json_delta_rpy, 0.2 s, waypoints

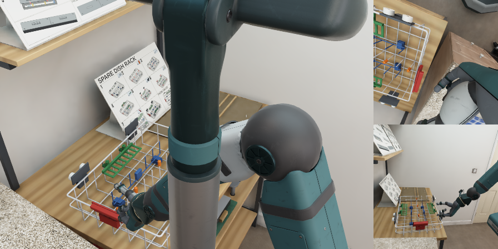R 179 533 276, 29 94 -16, -18 -11 -98, 40, tips 15 9 124, 15 84 125, 6 43 74. Base. Camera -299 31 998, 69 43 -58, 54 -84 0

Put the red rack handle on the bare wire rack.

{"done": true}
